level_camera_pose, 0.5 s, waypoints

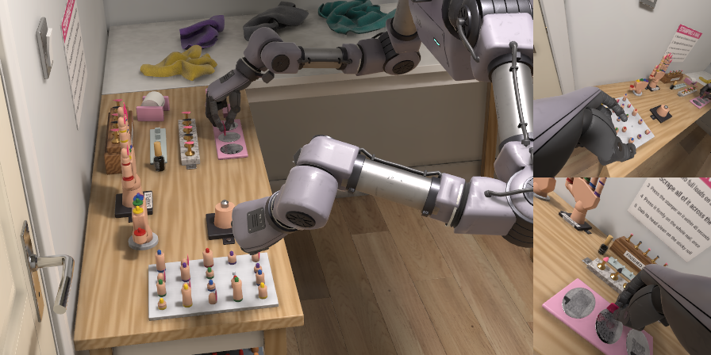R -148 905 1965, -8 100 -2, -98 -9 -19, 0, tips 15 39 124, 21 50 124, 5 50 124, -12 43 56, -28 40 51. L -35 767 1260, 20 69 70, 98 -16 -13, 23, tips 15 -20 125, 23 -73 125, 5 -43 74, -11 -40 66, -27 -38 59. Base. Camera 949, -2 47 88, 100 5 0
R463726741492600498402491481000t500500500i500500500m500500500r500500500l500500500 L491692565520569570598484487023t500500500i500500500m500500500r500500500l500500500 B500500500

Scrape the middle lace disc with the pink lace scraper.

R464725770492600496406491468000t505527488i498481490m500489493 L491692565520569570598484487024t499500499
